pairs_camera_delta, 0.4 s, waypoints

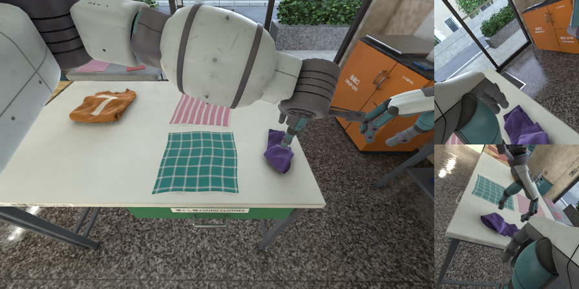R 459 -18 466, 0 67 75, -93 -28 25, 31, tips 21 32 153, 30 83 155, 6 84 154. L 222 -45 537, 2 61 80, -30 76 -57, 80, tips 21 -8 153, 30 -108 155, 6 -108 155. Base. Head 0 48. Camera 1271, 0 -67 -74

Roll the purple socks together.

R: position x=+0 y=-1 z=+0 grip=-1 thumb thumb_x=+0 thumb_y=+0 thumb_z=+0 index index_x=+0 index_y=+0 index_z=+0 middle middle_x=+0 middle_y=+0 middle_z=-1 | L: position x=-4 y=+10 z=-3 rotation rx=+0.7 ry=+2.6 rz=+2.5 grip=-13 thumb thumb_x=+0 thumb_y=-8 thumb_z=+0 index index_x=+0 index_y=+8 index_z=+0 middle middle_x=+0 middle_y=+9 middle_z=+0 | base forward=+0 left=+0 turn_left=+0.0 | head pan=+0.8 tilt=-0.1
